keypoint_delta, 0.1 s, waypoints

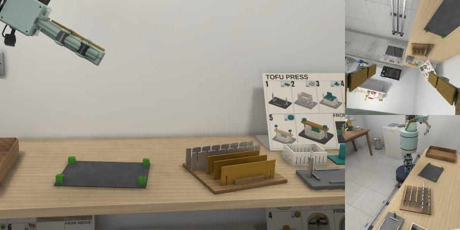R -168 154 1088, 86 50 9, -15 8 99, 176. Base. Camera 553, 1 26 97, 100 -2 0

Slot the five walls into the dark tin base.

R502500499502503503497500502 B513522535
